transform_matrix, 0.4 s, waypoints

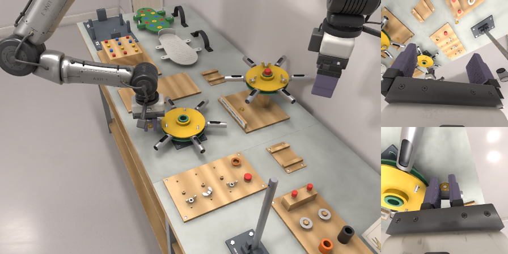R 148 -252 58, 0 0 -100, -65 -76 0, 18. L 579 -121 374, 0 0 -100, 36 -93 0, 94. Base. Camera 755 -727 756, -49 54 -68, 74 68 0
right matrix: 0.761 -0.648 0.004 0.148 -0.648 -0.761 -0.004 -0.252 0.006 0.000 -1.000 0.058; gripper: 0.018
left matrix: 0.935 0.355 0.000 0.579 0.355 -0.935 -0.004 -0.121 -0.001 0.004 -1.000 0.374; gripper: 0.094
base: 0.000 0.000 0.000

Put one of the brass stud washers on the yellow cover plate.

right matrix: 0.805 -0.594 0.002 0.206 -0.594 -0.805 -0.007 -0.205 0.006 0.005 -1.000 0.094; gripper: 0.000
left matrix: 0.935 0.355 0.000 0.579 0.355 -0.935 -0.003 -0.120 -0.001 0.003 -1.000 0.375
